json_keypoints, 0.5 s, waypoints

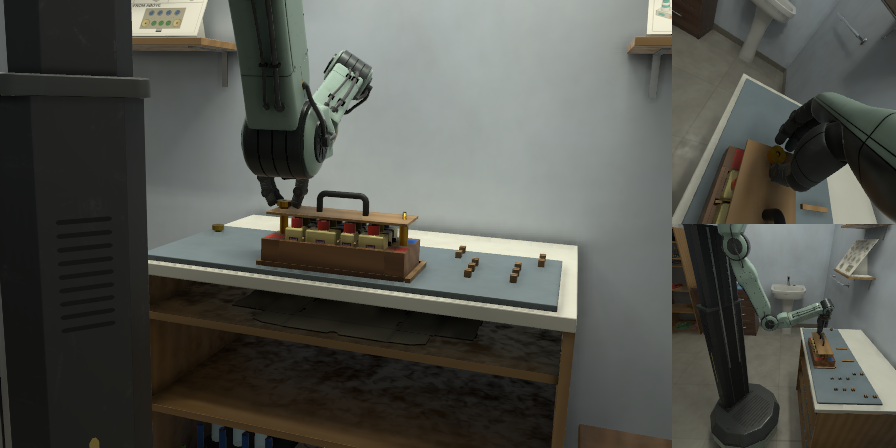R 388 420 132, 1 0 -100, -34 94 0, 31, tips 19 32 149, 31 82 150, 8 82 150, -13 48 80. Base. Camera -251 -663 327, 56 80 -19, 82 -57 3
{"arm": {"points": [387.1, 419.7, 251.9, 396.4, 396.2, 131.9, 379.2, 444.0, 131.9], "thumb": [18.9, 32.1, 148.7], "index": [30.7, 82.0, 150.2], "middle": [8.3, 81.8, 150.0], "ring": [-13.3, 48.3, 80.0]}, "base": [0.0, 0.0, 0.000]}

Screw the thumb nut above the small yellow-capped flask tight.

{"arm": {"points": [382.1, 418.9, 251.9, 389.3, 399.4, 131.9, 375.1, 438.8, 131.9], "thumb": [19.9, 36.1, 148.7], "index": [30.7, 76.0, 150.2], "middle": [8.3, 76.7, 150.0], "ring": [-13.3, 48.5, 79.7]}}
